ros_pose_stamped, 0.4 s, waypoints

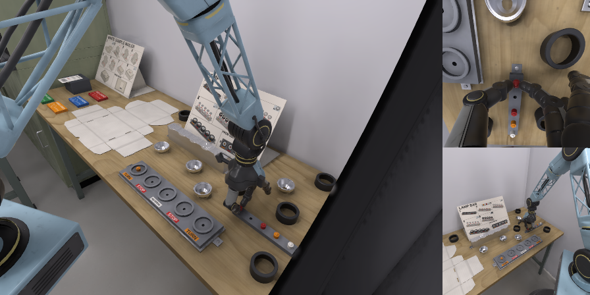R 481 -392 893, 1 0 -100, 90 -43 1, 10, tips 0 -18 176, 30 107 170, 0 16 178, -30 109 169. Camera -55 -470 1487, 79 22 -58, 30 -95 4
pose: {position: {x: 0.4813, y: -0.3916, z: 0.8925}, orientation: {x: 0.845, y: 0.534, z: 0.003, w: 0.002}}
gripper: {position: 0.0103}
thumb: {thumb_x: 0.0000, thumb_y: -0.0179, thumb_z: 0.1761}
index: {index_x: 0.0303, index_y: 0.1073, index_z: 0.1699}
middle: {middle_x: 0.0000, middle_y: 0.0157, middle_z: 0.1778}
ring: {ring_x: -0.0303, ring_y: 0.1085, ring_z: 0.1693}

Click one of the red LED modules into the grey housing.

pose: {position: {x: 0.4831, y: -0.3625, z: 0.9242}, orientation: {x: 0.845, y: 0.534, z: 0.004, w: 0.002}}
gripper: {position: 0.0000}
thumb: {thumb_x: 0.0000, thumb_y: -0.0107, thumb_z: 0.1738}
index: {index_x: 0.0303, index_y: 0.0983, index_z: 0.1746}
middle: {middle_x: 0.0000, middle_y: 0.0053, middle_z: 0.1734}
ring: {ring_x: -0.0303, ring_y: 0.0993, ring_z: 0.1749}
